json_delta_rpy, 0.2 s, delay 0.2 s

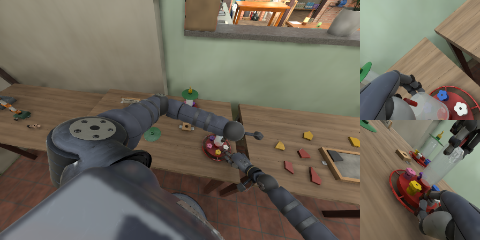R 475 -7 808, 14 28 -95, 46 83 31, 0, tips 33 78 94, 29 110 121, 5 40 64, -10 38 58, -22 37 54. L 506 97 949, 0 0 -100, -88 -48 0, 46, tips 16 -16 124, 24 -77 125, 6 -78 125, -10 -41 64, -21 -39 57. Base. Head 41 52. Camera 105 49 1506, 47 41 -79, 66 -75 0

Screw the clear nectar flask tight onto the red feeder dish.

{"left": {"position": {"x": -0.1, "y": -0.1, "z": -0.4}, "rotation": {"roll": -0.2, "pitch": 0.2, "yaw": -21.6}, "grip": 0.32, "thumb": {"thumb_x": -0.1, "thumb_y": -1.5, "thumb_z": -0.2}, "index": {"index_x": -0.3, "index_y": 1.4, "index_z": -0.2}, "middle": {"middle_x": 0.0, "middle_y": 1.4, "middle_z": -0.2}, "ring": {"ring_x": 0.0, "ring_y": 0.0, "ring_z": -1.5}, "little": {"little_x": -0.2, "little_y": -0.1, "little_z": -1.2}}}
